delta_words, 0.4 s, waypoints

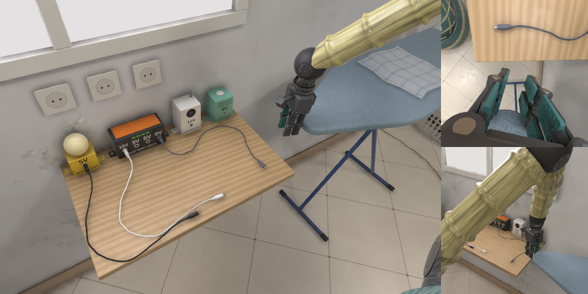R 260 639 694, -2 100 0, -25 -1 97, 28. Camera 752, 4 73 68, 100 -6 0

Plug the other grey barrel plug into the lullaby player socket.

R left 36 up 2 near 46 cw 25 tipright 1
